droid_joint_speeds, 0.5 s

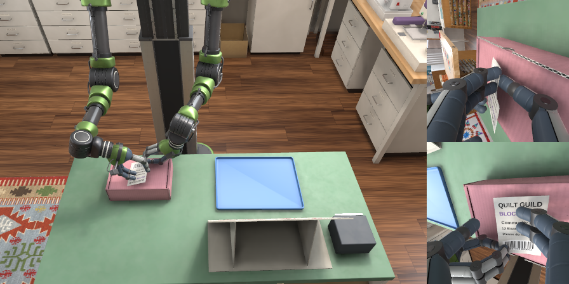R joints 3 17 77 70 -94 94, 574 -72 977, 0 50 -87, -1 -87 -50, 48, tips 0 -33 145, 12 32 147, -12 32 147. L joints -18 7 91 16 -91 -69, 497 -57 953, 4 -84 -54, -2 54 -84, 0, tips 0 7 145, 12 -4 146, -12 -6 146. Torso joints 752. Base. Camera 1339 169 1971, -68 3 -74, 3 100 1

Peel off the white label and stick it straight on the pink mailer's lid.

[-0.03, 0.01, -0.17, -0.01, 0.08, -0.14, 0.62, 0.000, 0.000, 0.000, 0.000, 0.000, 0.000, 0.000, 0.000, 0.000, 0.01, 0.02, -0.03, 0.00, 0.01, -0.01, 1.00, 0.000, 0.000, 0.000, 0.000, 0.000, 0.000, 0.000, 0.000, 0.000, 0.000, 0.000, 0.000, 0.000]
